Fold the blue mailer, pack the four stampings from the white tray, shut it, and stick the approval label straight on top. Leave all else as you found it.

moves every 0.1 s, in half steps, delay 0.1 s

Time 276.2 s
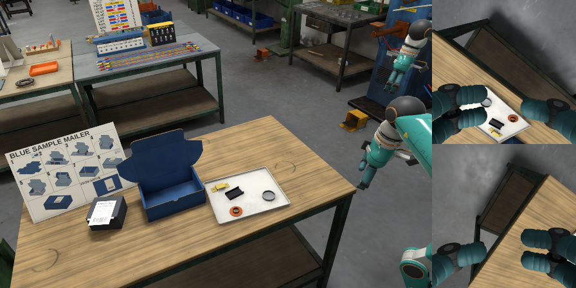C537 R663647515478598498447486417030t500476630i512523630m488523631e746607532 L589647398493598520447513417029t500523630i512477631m488477631e613611316

B502538453
B502537454
B502537455
B503536455
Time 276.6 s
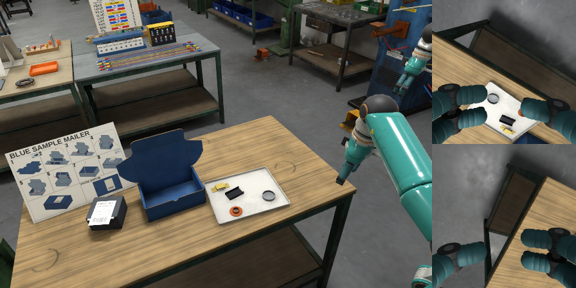C537 R670647507478598501435486425030t500476630i512523630m488523631e755607512 L579647402496598521435513425029t500523630i512477631m488477631e592611318

B503535456
B502534458
B501533459
B502532460
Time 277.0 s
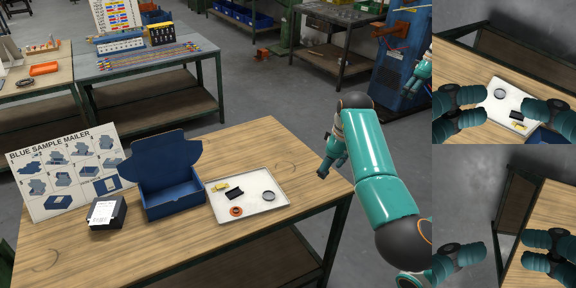C537 R674647500478598504426486435030t500476630i512523630m488523631e759607493 L571648408499598522426513434029t500523630i512477631m488477631e572611323

B502531462
B502530464
B501528465
B501527467
